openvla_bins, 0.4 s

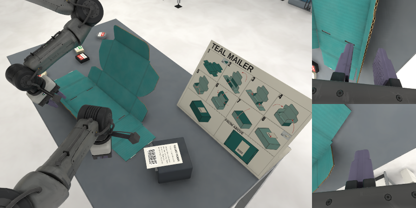R -160 158 758, 1 68 73, 13 73 -67, 0. L -383 -19 923, 31 39 87, -65 76 -11, 35. Base. Camera 751, 0 -68 -73

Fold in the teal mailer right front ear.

128 128 128 128 128 128 2 132 136 142 128 129 129 49 128 128 128
